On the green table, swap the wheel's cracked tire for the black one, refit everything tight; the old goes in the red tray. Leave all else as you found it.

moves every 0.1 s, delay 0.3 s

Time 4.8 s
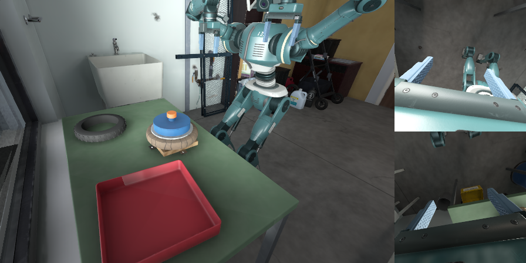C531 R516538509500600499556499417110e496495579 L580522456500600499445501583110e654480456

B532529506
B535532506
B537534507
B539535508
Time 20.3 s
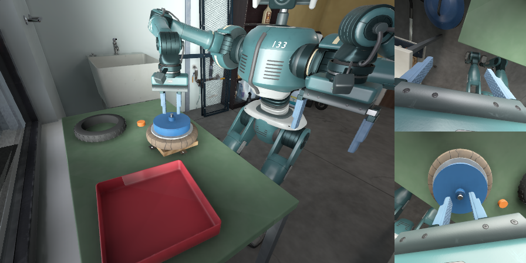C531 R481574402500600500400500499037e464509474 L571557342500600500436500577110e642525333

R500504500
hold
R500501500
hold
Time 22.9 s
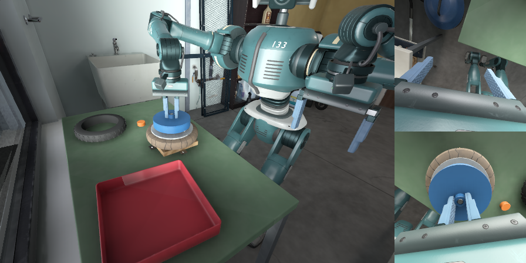C531 R482573402500600500400500498022e464508475 L571557342500600500436500577110e642525333

R490489537500523500500
R486499549500531500500
R485511554501534500500
R485520554501534500500
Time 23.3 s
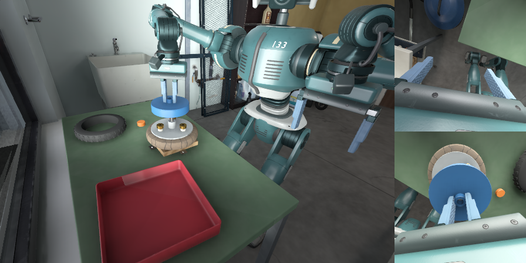C531 R479563411500600499402500519022e464503485 L571557342500600500436500577110e642525333

R486529550501532500500
R487535547500530500500
R489542540500526500500e506522538
R492544533500521500500e506520527
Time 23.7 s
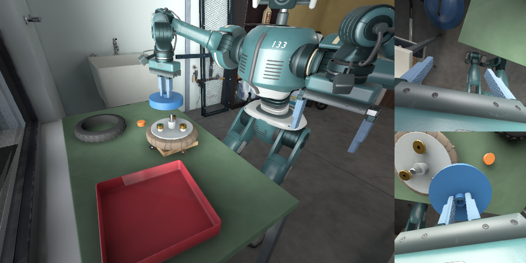C531 R472571433500600500423500563022e464509508 L571557342500600500436500577110e642525333

R495539522501514500500e504514518
R497531513501508500500
R498520505
R499512501500501500500
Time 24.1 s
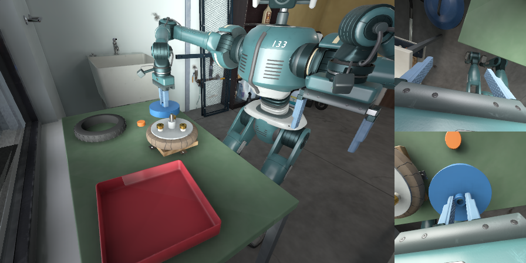C531 R468588448500600500446500584022e466517521 L571557342500600500436500577110e642525333

R500505500
R500501500
hold
hold
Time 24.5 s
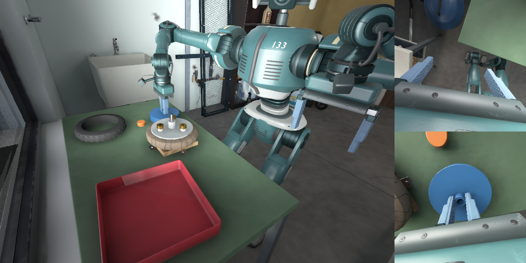C531 R467595449500600500449500586022e466519521 L571557342500600500436500577110e642525333

R500500500500500500513
hold
hold
hold
hold
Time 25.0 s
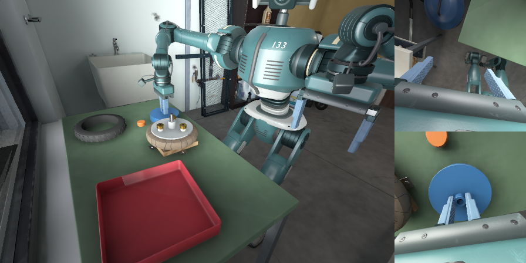C531 R467595449500600500449500586031e466520521 L571557342500600500436500577110e642525333

hold
R500493500
R500485499500500500497
R500474497500502500500
R501468492500507500500
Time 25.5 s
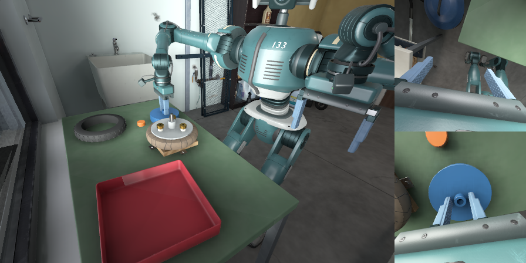C531 R467594449500600500449500586035e466519522 L571557342500600500436500577110e642525333

R501471478500519501500
R502479463500532501500e491478462
R503483451500541500500
R504484446500546500500
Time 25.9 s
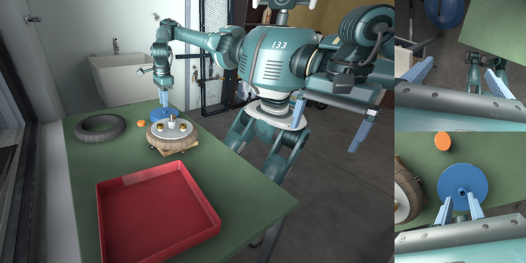C531 R468582445500600500461500592032e465515519 L571557342500600500436500577110e642525333

R504484444500549500500
R504484444500549500500
R504486445500548501500e507483445
R504490447499546501500
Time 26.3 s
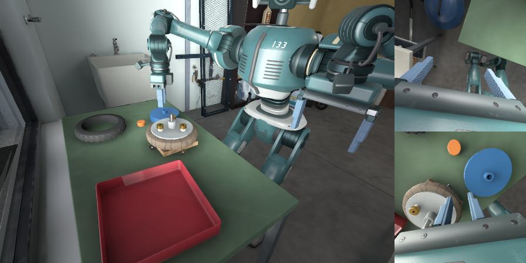C531 R470575422500600500525500597032e463506496 L571557342500600500436500577110e642525333

R503499456499538501500
R502510469499528500500
R500516484499515500500
R500516495500505500500
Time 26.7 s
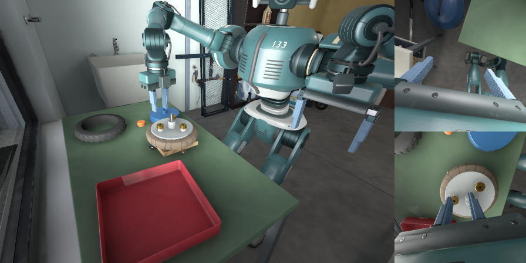C531 R472571400500600500579500562032e467501474 L572557342500600500436500577110e642525333

R500510499
hold
hold
hold
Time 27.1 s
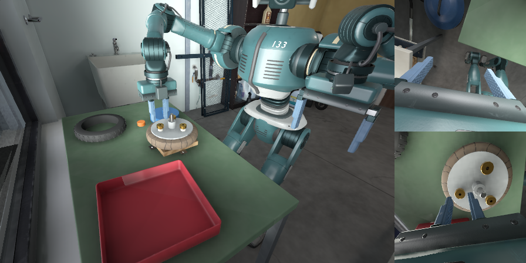C531 R472577396500600501587500550032e467504469 L571557342500600500436500577110e642525333

hold
R500506500500510500500
R499513501500518500500
R500516501500514500500
R500515500500505500493
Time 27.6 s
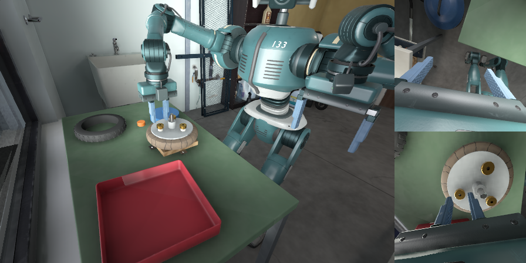C531 R472577396500600500589500545032e467504469 L571557342500600500436500577110e642525333

hold
R500504500500500500493
hold
R500500500500500500493
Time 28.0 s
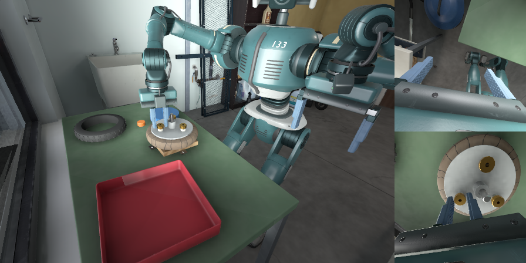C531 R472583396500600500594500534025e467506468 L571557342500600500436500577110e642525333

hold
R500500500500500500493
R500500500500500500504
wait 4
R500500500500476500500
R500500500500453500500
R500500500500444500500
R500500500500444499500
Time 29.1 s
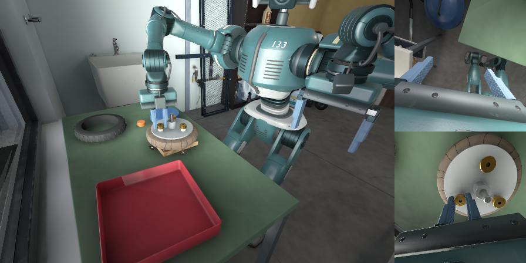C531 R472583396500600500593500537023e466507468 L571557342500600500436500577110e642525333

R500500500500443499500e498505502
R500500501500443500500
R500500501500443500500
R500500500500444500504
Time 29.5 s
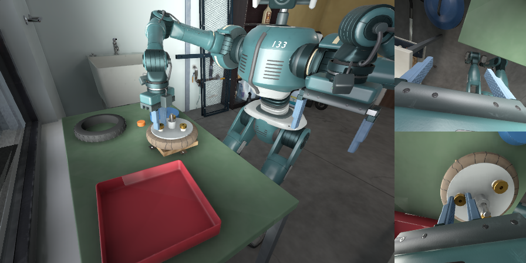C531 R472583396500600500537500593023e465510469 L571557342500600500436500577110e642525333

R501500500500444499500
R501501500500443499500
R501501500501443499500
R500501500501443500500e499504501
